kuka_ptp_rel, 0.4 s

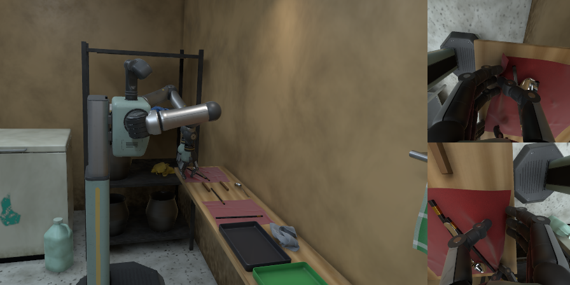R joints 103 5 -109 114 -68 5 21, 377 32 25, 0 1 -100, -100 5 0, 24, tips 0 -22 145, 23 20 147, 0 20 146, -23 20 146. L joints 112 42 -124 130 -65 2 -6, 390 199 24, -3 -1 -100, 100 1 -3, 0, tips 0 6 143, 23 -2 144, 0 -11 147, -23 -2 144. Torso joints 707. Base. Camera -91 -1903 691, 29 93 -23, 96 -29 6

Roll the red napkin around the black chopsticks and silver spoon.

R: GRIP(24.3)
R: SET_index({index_x 0.0, index_y 0.1, index_z -1.1})
